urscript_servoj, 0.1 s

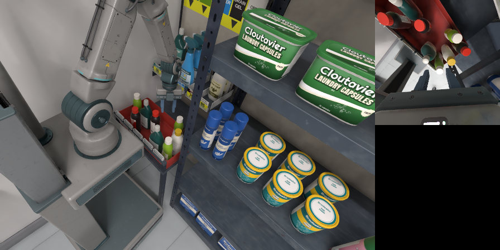R joints -3 26 -5 132 -10 30 140, 402 -37 326, -12 -13 -99, 74 -67 0, 42. Torso joints 598. Base. Camera -127 -469 1000, 58 34 -75, 63 -77 14
servoj([-0.0574, 0.4515, -0.0921, 2.2980, -0.1822, 0.5157, 2.4396])
rq_move(158)
set_torso([0.598])
set_base([0.000, 0.000, 0.0000])

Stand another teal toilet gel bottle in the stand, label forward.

servoj([-0.1180, 0.5429, -0.1091, 2.3746, -0.2310, 0.3693, 2.5544])
set_base([0.000, 0.000, -0.0003])
